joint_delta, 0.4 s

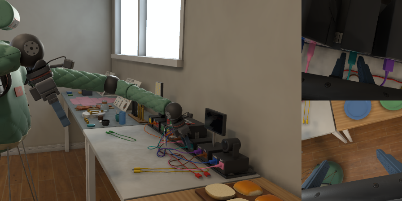R joints 102 116 -79 144 -83 83 -162, 394 -525 352, 41 8 -91, 20 -98 0, 110. L joints 80 25 -94 82 58 -72 74, 955 60 56, 41 8 -91, 19 -98 0, 27. Torso joints 633. Base. Camera 498 -1392 549, 17 97 -17, 99 -17 2

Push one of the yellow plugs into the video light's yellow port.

R499501498501499498499500 L516510510532509474506501 T501 B500500500
